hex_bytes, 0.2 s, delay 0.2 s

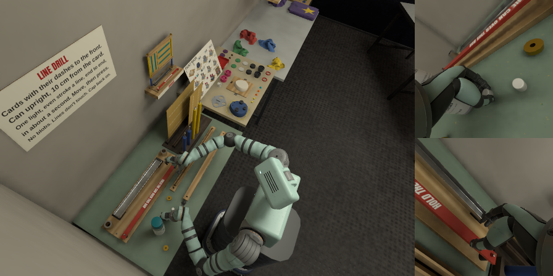R -101 1383 666, -2 100 2, -88 -3 48, 43, tips 12 11 105, 17 67 106, 3 66 105. L -103 1468 352, 0 100 0, 100 0 -6, 11, tips 13 -25 104, 18 -49 105, 3 -49 105. Base. Camera 1481, 8 84 54, 100 -10 0

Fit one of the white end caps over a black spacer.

7E06A878D80080080099680C84F7FF8017BA80480C7BF8018097F76C5800800800FFF800800800800800800800800800800800800
